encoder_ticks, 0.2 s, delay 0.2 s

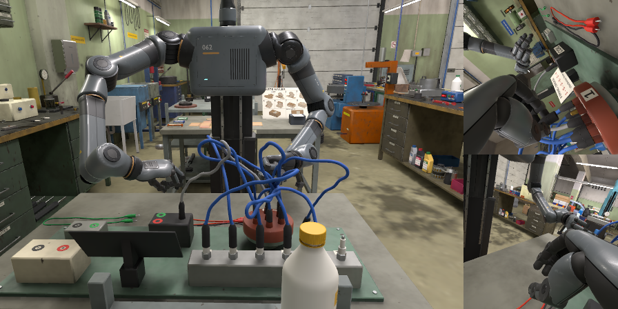R joints 62 48 -105 60 -22 82 68, 432 -152 126, -49 16 -86, -32 88 35, 21, tips 17 28 123, 25 66 125, 6 66 124, -13 40 67. L joints -24 36 -30 108 -9 22 -56, 467 154 154, 99 -5 -10, 4 99 -12, 6, tips 16 -36 123, 25 -60 125, 6 -57 124, -14 -43 56. Torso joints 785. Base. Camera 1281 106 473, -96 -8 -28, -8 100 -1
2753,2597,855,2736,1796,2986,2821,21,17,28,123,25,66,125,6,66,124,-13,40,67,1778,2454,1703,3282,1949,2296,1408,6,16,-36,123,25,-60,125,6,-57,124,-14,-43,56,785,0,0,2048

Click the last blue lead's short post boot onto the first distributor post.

2753,2599,856,2738,1796,2985,2820,21,17,28,123,25,66,125,6,66,125,-13,40,66,1843,2405,1694,3221,1944,2286,1387,0,22,-71,106,23,-39,117,6,-41,116,-13,-43,57,785,0,0,2048
